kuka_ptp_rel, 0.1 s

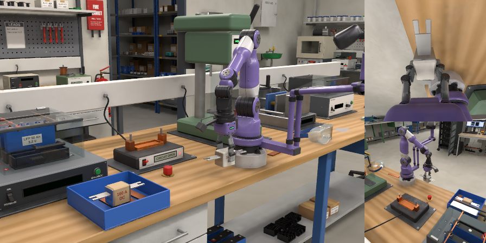R joints -16 -5 139 -2 50 25, 178 58 76, -7 1 -100, -12 -99 0, 39. Camera 1073 833 447, -66 -72 -22, -74 67 0

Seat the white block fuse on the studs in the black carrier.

PTP_REL {A1 1.96, A2 -1.33, A3 -0.64, A4 0.17, A5 2.04, A6 -2.53}
GRIP(29.8)
